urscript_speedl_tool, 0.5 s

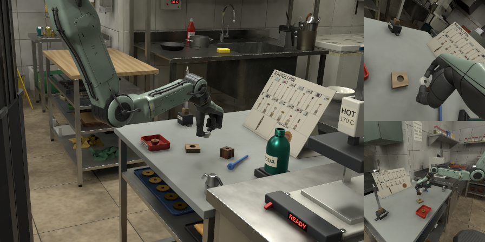R 117 579 1595, 3 100 4, 58 -5 82, 13, tips 23 33 129, 23 78 130, 8 52 77, -13 50 70. Base. Camera 663, 1 31 95, 100 -4 0

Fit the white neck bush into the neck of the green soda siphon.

speedl(in_tool([-0.213, -0.014, -0.106, 0.00, 0.00, 0.00]), a=5)
rq_move(255)
set_thumb([0.000, 0.000, 0.000])
set_index([0.000, 0.000, 0.000])
set_middle([0.000, 0.002, -0.002])
set_ring([0.000, 0.002, -0.002])
set_base([0.000, 0.000, 0.000])
